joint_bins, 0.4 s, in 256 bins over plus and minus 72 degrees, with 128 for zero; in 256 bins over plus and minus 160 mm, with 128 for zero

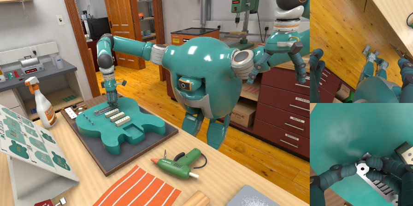R joints 121 96 -92 124 -76 81 -167, 415 -305 932, 1 0 -100, 78 62 1, 13, tips 0 -16 129, 12 15 130, -12 15 131. L joints 84 124 -23 119 -47 110 -23, 287 380 1134, 0 1 -100, 50 -87 0, 126, tips 0 75 145, 12 -74 147, -12 -74 147. Torso joints 405. Base. Camera 959 438 1397, -67 -57 -48, -60 79 -11

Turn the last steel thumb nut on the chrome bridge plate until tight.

129 127 127 128 128 128 207 0 128 129 128 128 127 128 128 126 128 128 128 128 128 128 128 128 255 128 128 128 128 128 128 128 128 128 128 128 128 128
